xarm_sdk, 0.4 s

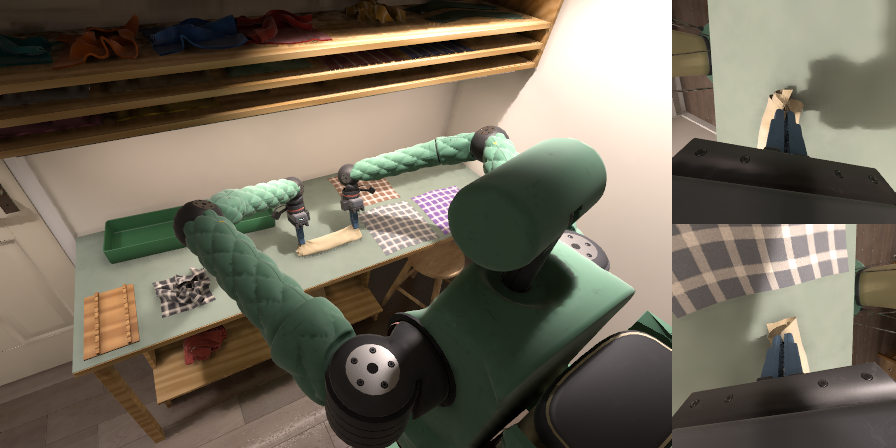R 780 -242 48, -38 4 -92, -92 10 38, 3. L 807 -13 49, -38 4 -92, 92 -10 -38, 3. Base. Camera -77 426 1045, 61 -41 -68, -52 -85 4
right.set_servo_cartesian([780.4, -241.5, 47.7, 157.4, -0.1, -96.3])
right.set_gripper_position(26)
left.set_servo_cartesian([806.8, -12.7, 48.8, -157.5, 0.3, 83.9])
left.set_gripper_position(22)
base.move(0.0, 0.0, 0.0)

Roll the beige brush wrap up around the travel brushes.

right.set_servo_cartesian([794.6, -243.1, 42.2, 154.3, -0.1, -96.3])
right.set_gripper_position(46)
left.set_servo_cartesian([821.0, -13.5, 43.8, -154.4, 0.2, 83.9])
left.set_gripper_position(48)
